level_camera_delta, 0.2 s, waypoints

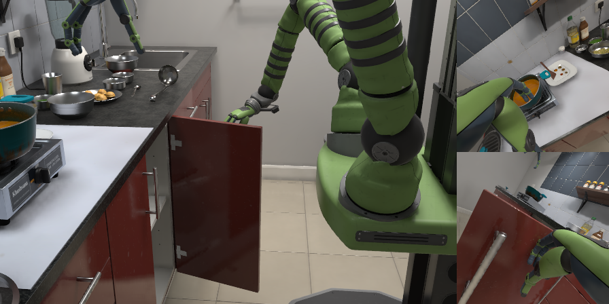R 4 638 1684, -35 89 -28, -69 -45 -57, 40, tips 15 13 147, 23 68 144, 6 69 144. L -254 182 1055, 0 100 0, 99 0 -11, 118, tips 15 27 141, 23 -110 144, 6 -110 144. Camera 1363, 0 37 93, 100 1 0

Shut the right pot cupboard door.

R469499437500504500501t500500500i500500500m500500500 L500500500500500500500
